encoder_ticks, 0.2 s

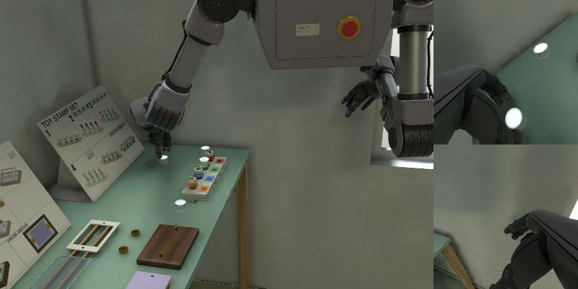R joints -23 0 137 21 -70 24, 361 -178 232, 10 57 -82, 98 -19 -1, 96, tips 15 -12 123, 26 105 124, 5 106 125, -16 106 122, -40 102 103. L joints 7 28 72 47 -49 -31, 488 456 46, -1 -1 -100, -97 26 1, 51, tips 15 -14 124, 23 -80 125, 5 -80 125, -11 -40 66, -27 -38 59. Torso joints 570. Base. Camera -1129 215 759, 92 2 -39, 1 -100 -4
1787,2049,3612,2290,1248,2325,96,15,-12,123,26,105,124,5,106,125,-16,106,122,-40,102,103,2129,2364,2870,2580,1493,1690,51,15,-14,124,23,-80,125,5,-80,125,-11,-40,66,-27,-38,59,570,0,0,2048

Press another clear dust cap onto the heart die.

1787,2049,3612,2291,1248,2325,96,15,-12,123,26,105,124,5,106,125,-16,106,122,-40,102,103,2129,2364,2870,2578,1494,1690,51,15,-14,124,23,-80,125,5,-80,125,-12,-40,65,-27,-38,59,570,0,0,2048
